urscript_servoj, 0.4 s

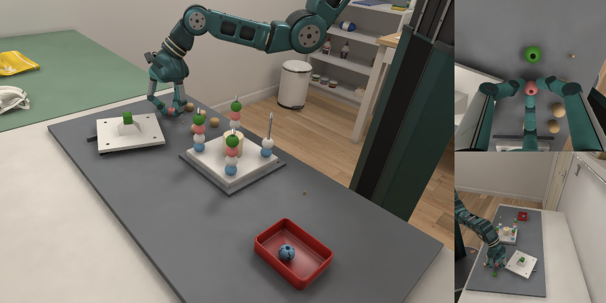R joints -6 22 80 7 -62 169, 570 59 35, 0 0 -100, -96 -26 0, 20, tips 0 -18 152, 17 10 151, -15 9 151. Torso joints 717. Base. Camera 425 835 429, -1 -83 -56, -100 -2 5
servoj([-0.0973, 0.3835, 1.3916, 0.1205, -1.0878, 2.9537])
rq_move(221)
set_thumb([0.000, -0.018, 0.152])
set_index([0.017, 0.010, 0.151])
set_middle([-0.015, 0.009, 0.151])
set_torso([0.717])
set_base([0.000, 0.000, 0.0000])

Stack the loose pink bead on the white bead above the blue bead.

servoj([-0.1014, 0.3808, 1.5542, 0.1553, -1.2497, 2.9173])
rq_move(246)
set_thumb([0.000, -0.009, 0.148])
set_index([0.005, 0.003, 0.145])
set_middle([-0.004, 0.003, 0.145])
set_base([0.000, 0.000, 0.0002])
